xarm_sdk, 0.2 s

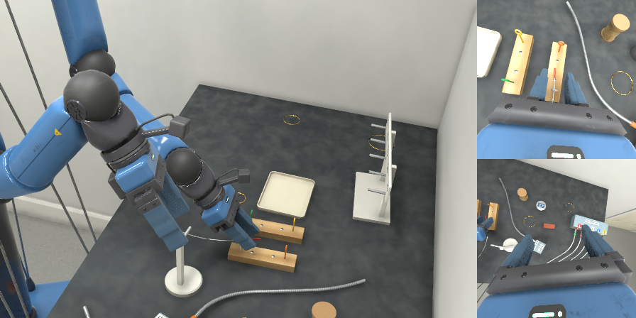R 538 -256 374, 57 -5 -82, 34 -90 29, 94. L 576 53 65, 67 7 -74, 10 -99 0, 34. Base. Camera 797 -855 1006, -22 76 -61, 95 31 5
right.set_servo_cartesian([538.2, -256.0, 374.4, 160.7, -29.6, 30.3])
right.set_gripper_position(850)
left.set_servo_cartesian([575.8, 53.0, 65.4, 179.9, -42.0, 5.9])
left.set_gripper_position(307)
base.move(0.0, 0.0, 0.0)

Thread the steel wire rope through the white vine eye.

right.set_servo_cartesian([538.1, -255.8, 374.4, 160.7, -29.6, 30.3])
left.set_servo_cartesian([575.4, 52.9, 66.0, 180.1, -45.6, 5.3])
base.move(-0.1, 0.0, 0.0)
